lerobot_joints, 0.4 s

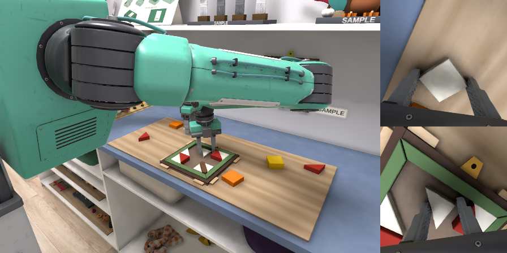R joints 78 34 -104 107 70 -76 33, 519 -130 30, 5 -5 -100, 70 -71 7, 40. L joints 72 17 -91 73 -104 79 -15, 659 59 22, 0 0 -100, -95 -31 0, 71. Torso joints 666. Base. Camera -138 -569 484, 72 57 -41, 61 -79 -2
{"right_j1.pos": 78.3, "right_j2.pos": 34.0, "right_j3.pos": -104.3, "right_j4.pos": 107.1, "right_j5.pos": 70.2, "right_j6.pos": -75.5, "right_j7.pos": 33.4, "right_grip.pos": 36, "left_j1.pos": 72.5, "left_j2.pos": 17.5, "left_j3.pos": -91.2, "left_j4.pos": 72.6, "left_j5.pos": -104.5, "left_j6.pos": 78.9, "left_j7.pos": -15.3, "left_grip.pos": 64, "t1.pos": 665.6, "forward.pos": 0.0, "left.pos": 0.0, "turn_left.pos": 0.0}

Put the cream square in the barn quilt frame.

{"right_j1.pos": 80.4, "right_j2.pos": 28.5, "right_j3.pos": -109.0, "right_j4.pos": 110.8, "right_j5.pos": 58.2, "right_j6.pos": -85.2, "right_j7.pos": 45.0, "right_grip.pos": 36, "left_j1.pos": 72.5, "left_j2.pos": 17.5, "left_j3.pos": -91.2, "left_j4.pos": 72.6, "left_j5.pos": -104.4, "left_j6.pos": 78.9, "left_j7.pos": -15.3, "left_grip.pos": 56, "t1.pos": 665.7, "forward.pos": 0.0, "left.pos": 0.0, "turn_left.pos": 0.0}
